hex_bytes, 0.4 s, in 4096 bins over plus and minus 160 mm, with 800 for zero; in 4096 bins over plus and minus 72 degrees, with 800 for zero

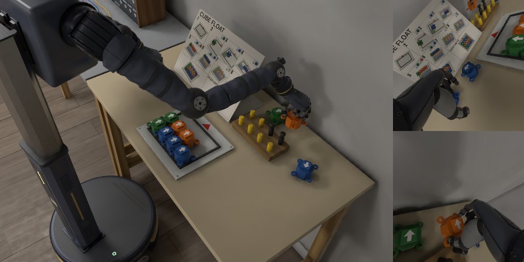R 361 970 968, 1 100 0, 97 -1 -24, 33, tips 15 13 124, 15 78 125, 6 44 66, -9 40 59, -21 40 54. L -179 998 1239, 0 100 0, -100 0 -10, 41, tips 15 -8 124, 15 -85 126, 6 -43 74, -10 -40 66, -22 -39 59. Camera 1089, 0 74 68, 100 0 0

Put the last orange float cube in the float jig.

5B439E71E8017FF7F3CF680080080080080080080080E7E37F48157F07FB80F7EB80080080080080080091B800800800800800800800800800800800800800800800
